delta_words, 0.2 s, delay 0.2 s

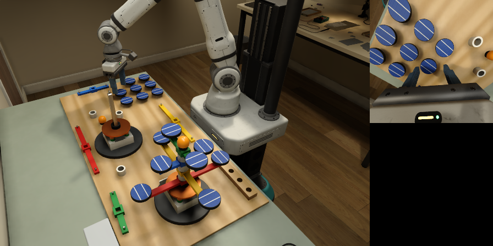R -266 597 981, 2 100 -1, -28 0 -96, 62. Camera 1508, 0 63 78, 100 0 0

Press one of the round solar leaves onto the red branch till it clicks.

R left 1 down 5 away 9 tipaway 1 ccw 1 tipleft 1
